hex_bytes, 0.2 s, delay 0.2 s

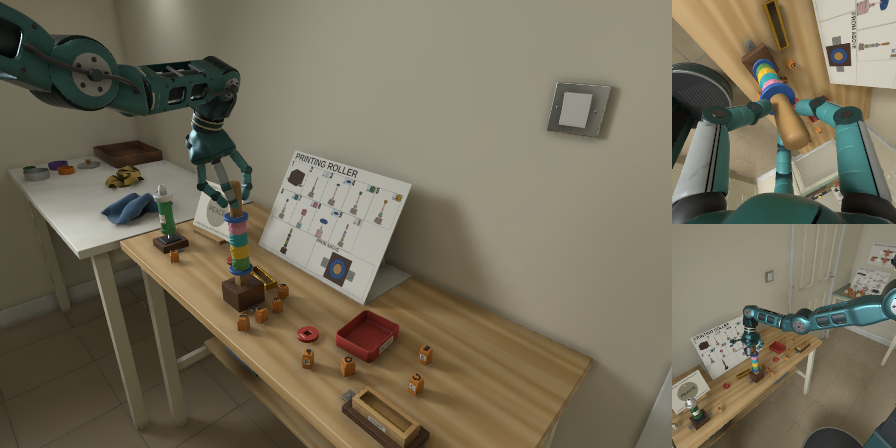R -211 315 819, 31 95 -2, 92 -30 -24, 32, tips 0 -25 151, 21 12 151, -20 11 151. Base. Camera 1351, 1 41 91, 100 -2 0

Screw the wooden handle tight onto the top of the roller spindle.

7F780A80381296835AC668007F281180E80280E7E980880B800800800
